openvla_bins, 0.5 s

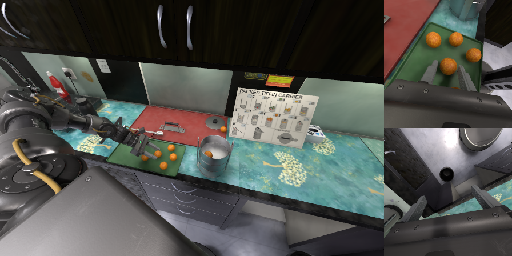R 605 314 153, 0 72 69, -84 -38 39, 110. L -197 138 761, 76 53 39, -9 67 -74, 48. Base. Head 33 44. Camera 658, 0 -72 -69

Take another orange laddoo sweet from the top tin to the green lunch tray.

128 128 128 128 128 128 255 131 126 126 134 86 168 111 128 128 128 128 128
